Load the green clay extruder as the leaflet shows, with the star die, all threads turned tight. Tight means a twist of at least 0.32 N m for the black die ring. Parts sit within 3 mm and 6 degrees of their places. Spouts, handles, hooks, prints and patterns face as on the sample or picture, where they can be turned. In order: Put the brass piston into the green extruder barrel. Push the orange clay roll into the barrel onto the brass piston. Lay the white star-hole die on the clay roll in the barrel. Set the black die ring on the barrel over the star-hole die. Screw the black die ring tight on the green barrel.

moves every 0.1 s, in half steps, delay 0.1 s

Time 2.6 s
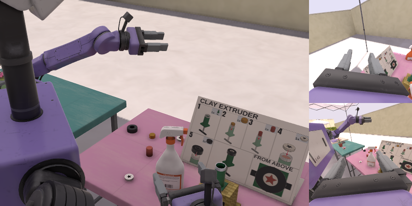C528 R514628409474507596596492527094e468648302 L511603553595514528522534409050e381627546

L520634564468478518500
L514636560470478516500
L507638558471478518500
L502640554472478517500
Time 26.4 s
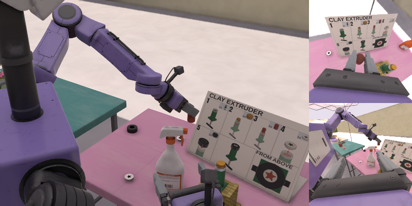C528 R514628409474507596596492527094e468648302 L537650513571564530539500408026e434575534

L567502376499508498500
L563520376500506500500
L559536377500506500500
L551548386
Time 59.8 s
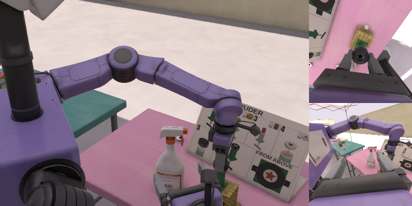C528 R514628409474507596596492527094e468648302 L553677477500600501437500423047e477602506

L500500503498644501500
L498500501498644501500
L500500500500644500500
L500500500500644500500
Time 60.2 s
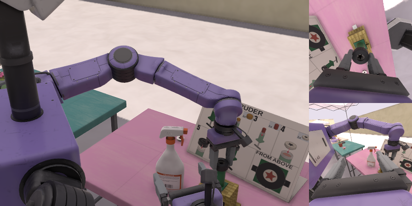C528 R514628409474507596596492527094e468648302 L553677477500600500400500494047e477602506

L500500500500644500500
L501500502500642503500
L500500500501640502500
L500500500500628500500
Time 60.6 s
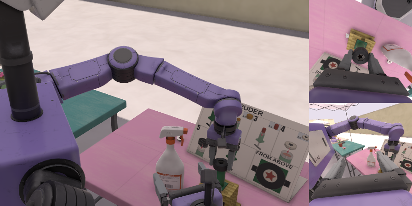C528 R514628409474507596596492527094e468648302 L553677477499600500421500561047e477603506

L498500501500608500510
L500500503500570500500
L498500501500536500500
L500500500
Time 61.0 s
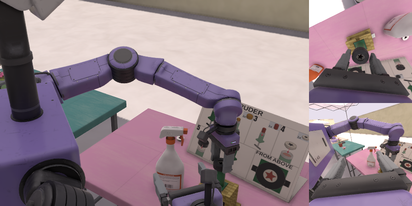C528 R514628409474507596596492527094e468648302 L553677477500600500468500595057e476603507

L500500500500498500500
L500500500500472500500
L500500500501442502500
L500500500500410500500
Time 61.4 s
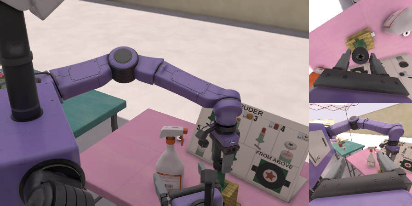C528 R514628409474507596596492527094e468648302 L553677477500600500462500593057e477603507

L500500500500386500500
L500500500502372499500
L500500500500368500500e499492496
L500498500500366500500
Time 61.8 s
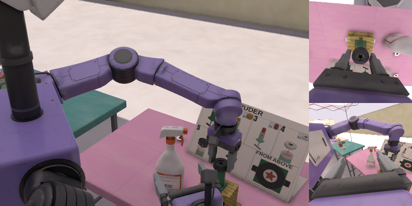C528 R514628409474507596596492527094e468648302 L553677477499600501410499544057e477603506

L500498500500366500500
L500498500502366499500
L498500501502366499500
L498500501502366499500
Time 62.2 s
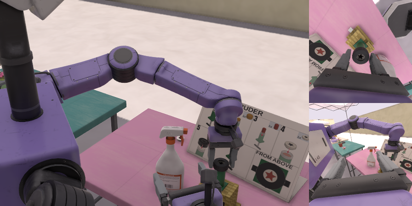C528 R514628409474507596596492527094e468648302 L553677477499600500402499478057e477602506

L498500501500366500500
L500500500500366500500
L500500500500364500500
L500500500502364499500
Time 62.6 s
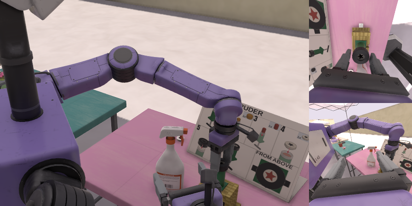C528 R514628409474507596596492527094e468648302 L553677477499600500453500412057e477602506

L500500500502366499500
L500500500502366499500
L500500500500366500500
L500500500500366500500
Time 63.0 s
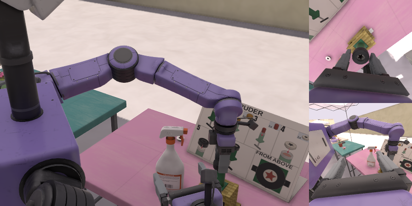C528 R514628409474507596596492527094e468648302 L553677477500600501519501402057e477602506

L500500500500366500500
L500500500502366499500e499492496
L500500500502366499500
L499498498502366499500
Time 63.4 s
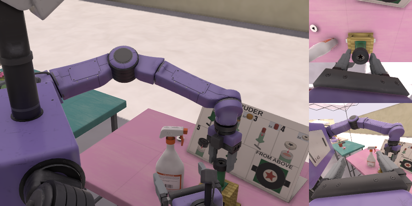C528 R514628409474507596596492527094e468648302 L553677477500600501587501451057e477601505

L499498498500368500500
L500498500500380500500
L498500501500400500500
L500500500500434500500
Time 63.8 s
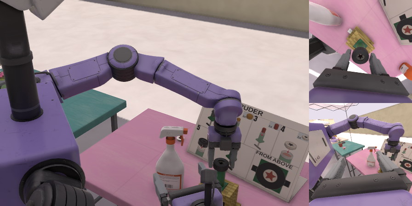C528 R514628409474507596596492527094e468648302 L553677477500600500599500512057e477601505

hold
L500500500
L500500500500498500485
hold
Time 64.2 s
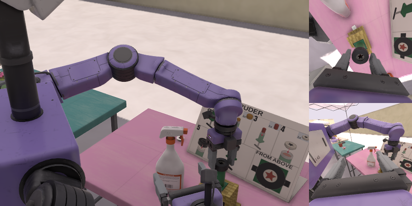C528 R514628409474507596596492527094e468648302 L553677477500600500595500533054e477601505

hold
hold
L500500500500506500500
L500500500500530500500
L498500501500562500500
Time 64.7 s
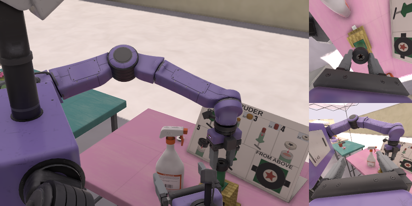C528 R514628409474507596596492527094e468648302 L553677477500600500596500529046e477601505

L498500501500598500500
L501500502500624500500
L501500502500638500500
L501500502498644501500
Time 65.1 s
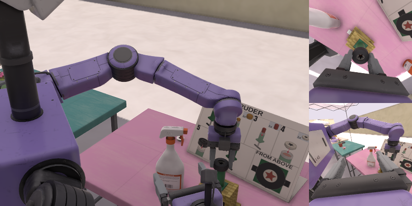C528 R514628409474507596596492527094e468648302 L553677477500600500591500458046e477602506

L500500500500646500500
L500500500500646500500
L500500500500646500500
L500500500500646500500
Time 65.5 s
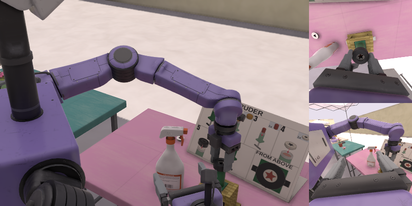C528 R514628409474507596596492527094e468648302 L553677477500600500539500408046e477602506

L500500503498646501500
L498500501500646500500
L498500501500646500500
L500500500500646500500
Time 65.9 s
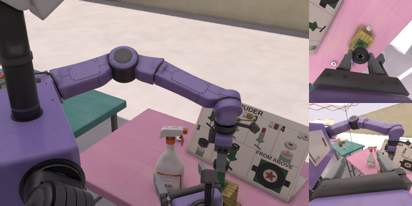C528 R514628409474507596596492527094e468648302 L553677477500600500458500409046e476603507

L501500502501646502500
L501500502501646502500
L500500500500646500500e502496496
L500500500500646500500
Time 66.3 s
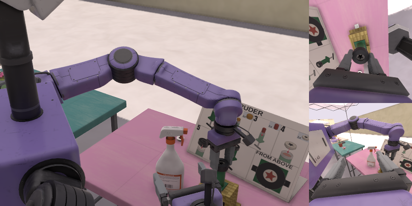C528 R514628409474507596596492527094e468648302 L553677477500600500402500480046e477603506

L500500500500646500500
L500500500500646500500
L501500502498646501500
L500500500500644500500
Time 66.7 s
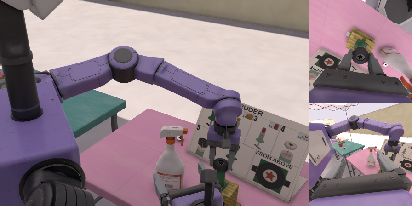C528 R514628409474507596596492527094e468648302 L553677477500600500414500550046e477603506

L498500501500630500500
L498500501500610500500
L501500502501572502500
hold
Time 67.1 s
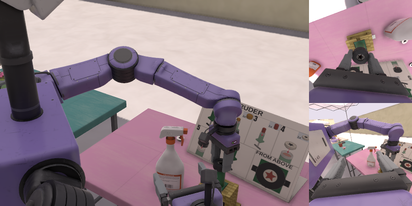C528 R514628409474507596596492527094e468648302 L553677477500600500465500594046e476603507

hold
hold
L500500503500500500500
hold
hold
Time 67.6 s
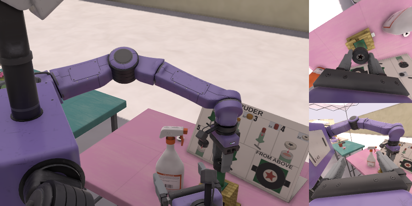C528 R514628409474507596596492527094e468648302 L553677477499600500467500595046e477603506

L498500501500500500510
hold
hold
hold
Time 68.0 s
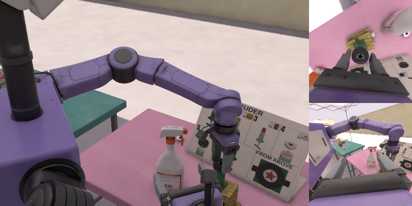C528 R514628409474507596596492527094e468648302 L553677477500600500467500595056e477603507

L500500500500484500500
L500500500500456500500
L500500500502420499500
L500500500503388500500
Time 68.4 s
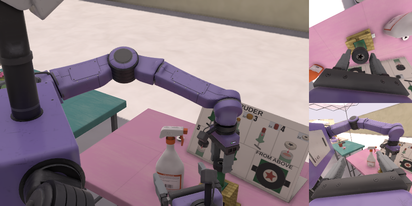C528 R514628409474507596596492527094e468648302 L553677477500600500449500586056e477603507

L500500500502368499500
L500500500500358500500
L500500500500356500500e499494496
L500500500500356500500
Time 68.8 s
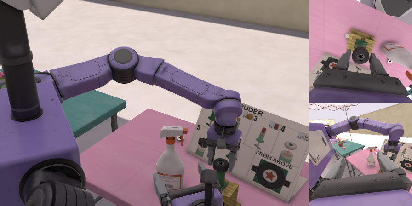C528 R514628409474507596596492527094e468648302 L553677477499600500404499526056e477603506

L500498500502356499500
L500498500502354499500
L500500500502354499500
L498500501500354500500
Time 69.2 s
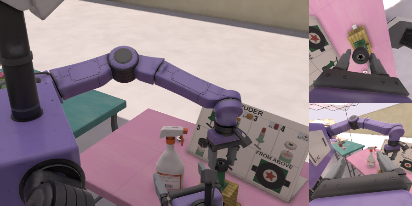C528 R514628409474507596596492527094e468648302 L553677477499600501421500438056e477602506

L500500500500356500500
L500500500500356500500
L500500500502356499500
L500500500502354499500
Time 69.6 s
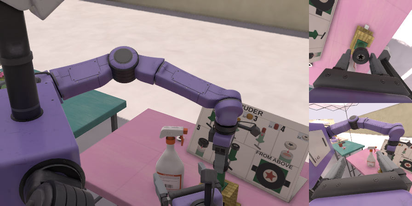C528 R514628409474507596596492527094e468648302 L553677477499600500482500402056e477603506

L500500500502354499500
L498500501502354499500
L498500501502356499500e499490496
L498500501500356500500
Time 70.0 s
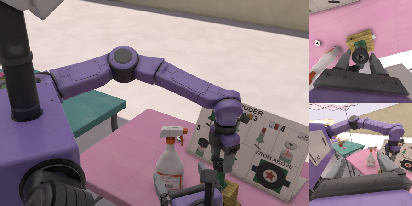C528 R514628409474507596596492527094e468648302 L553677477500600501568501427056e477602506

L500498500500356500500
L502498499500356500500
L500498500502354499500
L500500500502354499500
